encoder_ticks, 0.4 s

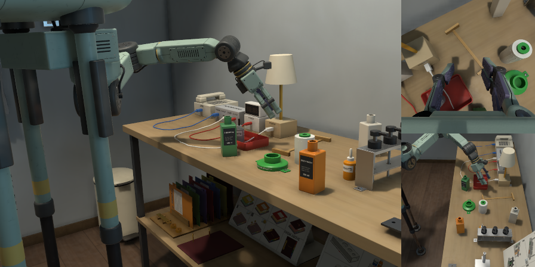R joints -39 102 83 115 93 61 -29, 724 -255 889, 36 -44 -83, -78 -62 -1, 59. Torso joints 577. Camera -488 -892 1166, 77 59 -25, 60 -80 -5
1604,3205,2987,3354,3102,2746,1717,59,577

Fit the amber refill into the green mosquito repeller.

1755,3178,2983,3246,3024,2749,1890,59,577
